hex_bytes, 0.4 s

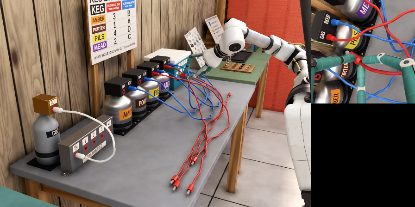R 152 441 1426, -55 67 49, 50 74 -44, 13, tips 0 -23 200, 8 0 196, -7 0 195. Base. Camera 643, 0 37 93, 100 0 0

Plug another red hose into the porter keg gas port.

3EC73F93A83866E690EE5800800800800800800800800800800800800
